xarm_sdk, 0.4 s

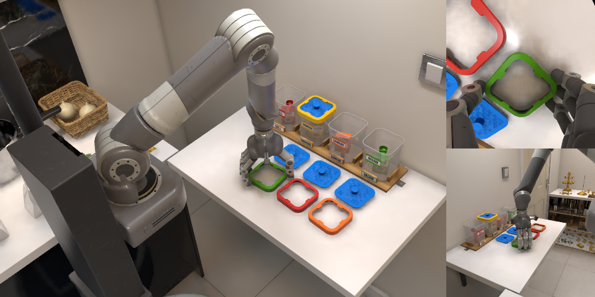R 510 -27 24, 0 0 -100, -68 73 0, 124, tips 0 -75 177, 30 62 179, 0 72 177, -30 60 179. Camera -301 -829 1193, 46 58 -67, 71 -70 -11
arm.set_servo_cartesian([510.4, -26.8, 24.1, -179.9, -0.2, -137.1])
arm.set_gripper_position(691)
arm.move_thumb(0.0, -74.6, 176.7)
arm.move_index(30.3, 61.8, 178.9)
arm.move_middle(0.0, 72.5, 177.4)
arm.move_ring(-30.3, 60.1, 178.7)

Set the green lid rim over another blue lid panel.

arm.set_servo_cartesian([533.9, -27.3, 46.8, -180.8, -0.2, -138.3])
arm.set_gripper_position(611)
arm.move_thumb(0.0, -72.4, 176.3)
arm.move_index(30.3, 64.4, 178.4)
arm.move_middle(0.0, 63.4, 178.4)
arm.move_ring(-30.3, 63.2, 178.7)
